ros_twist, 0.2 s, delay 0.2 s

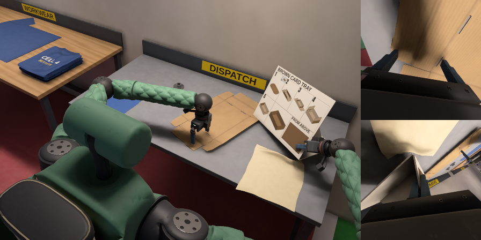R 821 -401 114, 33 71 -63, -67 64 37, 3. L 706 46 33, 0 0 -100, 99 -11 0, 110. Base. Camera -247 -439 1054, 64 41 -65, 55 -83 2

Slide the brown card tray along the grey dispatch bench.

right_twist: {linear: {x: 0.082, y: 0.018, z: -0.009}, angular: {x: 0.09, y: 0.05, z: 0.18}}
right_gripper: {position: 0.000}
left_twist: {linear: {x: 0.054, y: -0.025, z: 0.003}, angular: {x: 0.01, y: -0.01, z: 0.11}}
left_gripper: {position: 0.110}
cmd_vel: {linear: {x: 0.000, y: 0.000}, angular: {z: 0.00}}
